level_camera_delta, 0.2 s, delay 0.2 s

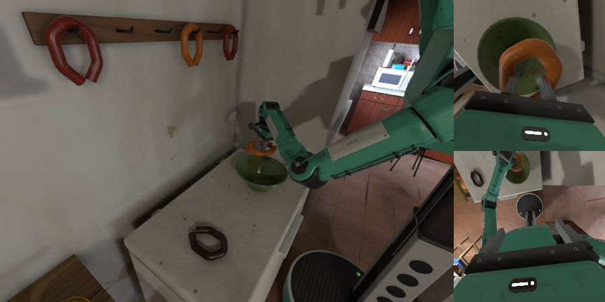R 470 -148 805, 0 100 0, 56 0 83, 110. L 195 521 883, -7 100 5, -38 -7 92, 43. Camera 734, 3 53 85, 100 -5 0

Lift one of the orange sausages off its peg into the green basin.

R500500500500500500500 L520549482495494493503
